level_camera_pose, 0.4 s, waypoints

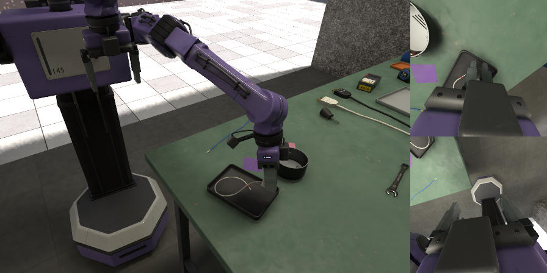R -219 277 603, 0 100 0, -89 0 -46, 94. L 175 507 479, 16 97 -20, -28 -15 -95, 13. Camera 576, 0 60 80, 100 -1 0
R445569401500600500411500454094 L544627370516597480472485405013

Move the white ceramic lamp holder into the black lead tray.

L540635372516597480472485405000
